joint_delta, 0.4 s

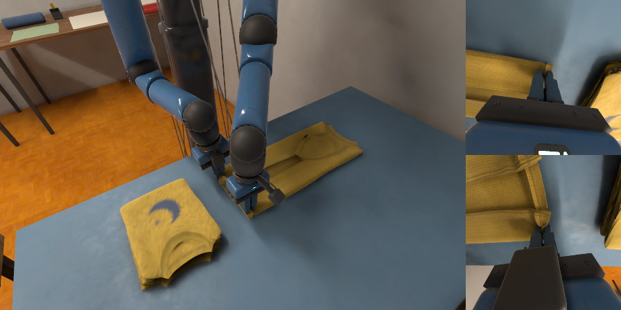R joints -8 -10 106 8 -96 9, 372 -144 800, 0 13 -99, 1 -99 -13, 8. L joints -38 40 38 0 -77 -141, 520 -135 801, 0 -1 -100, 0 -100 1, 8. Torso joints 721. Base. Camera 834 -333 1362, -63 33 -70, 51 86 -5

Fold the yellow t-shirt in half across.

R441512522473466560495 L516452619499427484499 B500500500
